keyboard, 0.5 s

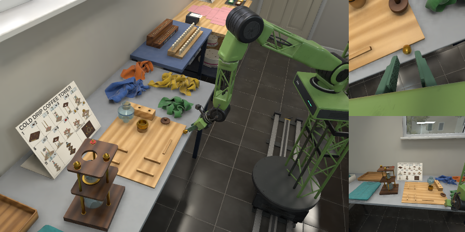R 211 1136 1312, -52 80 29, 50 0 87, 36. Base. Camera 1189, 7 63 78, 99 -10 0

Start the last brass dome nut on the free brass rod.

> a14 f26 w7 q1
